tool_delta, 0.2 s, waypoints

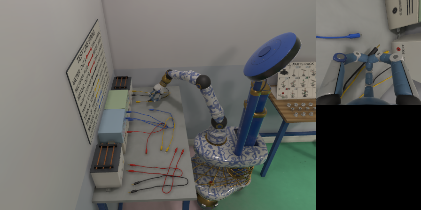R -84 1075 1405, -58 79 -20, -65 -30 70, 0, tips 0 -9 133, 6 3 130, -7 6 133. Base. Camera 1134, -2 63 78, 100 3 0

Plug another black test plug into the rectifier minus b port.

R532506525483493521499t500511493i490495492m515490487 B500500500
